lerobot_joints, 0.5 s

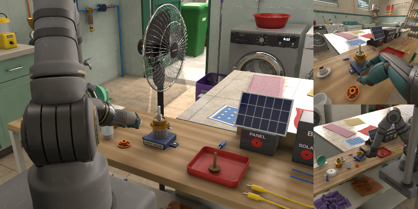R joints -41 24 2 138 75 -48 36, 426 148 85, 60 32 -73, 46 -89 0, 12, tips 13 22 105, 13 57 105, 6 36 61. Torso joints 575. Base. Camera -226 -348 494, 79 48 -39, 51 -86 -2
{"j1.pos": -40.5, "j2.pos": 24.4, "j3.pos": 1.6, "j4.pos": 138.1, "j5.pos": 75.4, "j6.pos": -48.4, "j7.pos": 36.0, "grip.pos": 15, "thumb_x.pos": 13.2, "thumb_y.pos": 22.1, "thumb_z.pos": 104.7, "index_x.pos": 12.9, "index_y.pos": 56.7, "index_z.pos": 105.4, "middle_x.pos": 5.6, "middle_y.pos": 36.1, "middle_z.pos": 61.2, "t1.pos": 574.7, "forward.pos": 0.0, "left.pos": 0.0, "turn_left.pos": 0.0}

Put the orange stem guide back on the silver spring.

{"j1.pos": -45.1, "j2.pos": 32.0, "j3.pos": 1.7, "j4.pos": 136.7, "j5.pos": 73.7, "j6.pos": -50.5, "j7.pos": 42.9, "grip.pos": 15, "thumb_x.pos": 13.3, "thumb_y.pos": 22.0, "thumb_z.pos": 104.7, "index_x.pos": 12.9, "index_y.pos": 57.1, "index_z.pos": 105.4, "middle_x.pos": 5.6, "middle_y.pos": 36.4, "middle_z.pos": 62.0, "t1.pos": 574.5, "forward.pos": 0.1, "left.pos": -0.2, "turn_left.pos": 0.0}
